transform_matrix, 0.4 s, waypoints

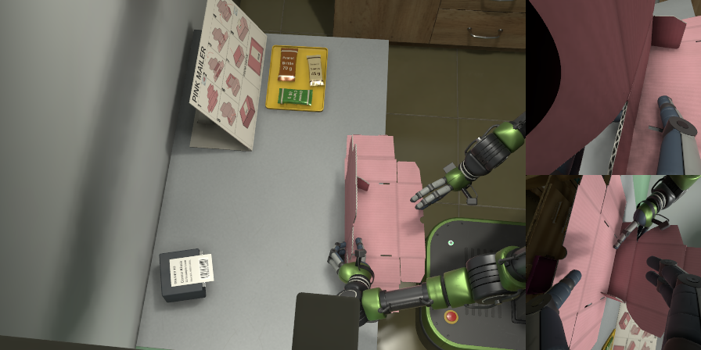R 345 -19 83, 76 52 -39, 27 30 92, 92, tips 0 -55 146, 12 54 147, -12 54 147. L 565 109 43, 48 -78 -41, -86 -34 -37, 42, tips 0 74 146, 12 15 128, -12 15 124. Base. Camera 595 726 1831, 10 -41 -91, -99 -11 -6
right matrix: -0.590 0.270 0.761 0.345 0.803 0.299 0.516 -0.019 -0.088 0.915 -0.393 0.083; gripper: 0.092; thumb: 0.000 -0.055 0.146; index: 0.012 0.054 0.147; middle: -0.012 0.054 0.147
left matrix: -0.145 -0.865 0.480 0.565 -0.526 -0.344 -0.778 0.109 0.838 -0.366 -0.405 0.043; gripper: 0.042; thumb: 0.000 0.074 0.146; index: 0.012 0.015 0.128; middle: -0.012 0.015 0.124
base: 0.000 0.000 0.000

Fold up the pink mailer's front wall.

right matrix: -0.393 0.431 0.812 0.338 0.919 0.185 0.347 0.028 -0.001 0.883 -0.469 0.036; index: 0.012 0.054 0.146; middle: -0.012 0.054 0.146
left matrix: -0.192 -0.850 0.491 0.561 -0.565 -0.313 -0.763 0.111 0.802 -0.424 -0.420 0.029; gripper: 0.048; thumb: 0.000 0.083 0.142; index: 0.012 0.020 0.123; middle: -0.012 0.017 0.123
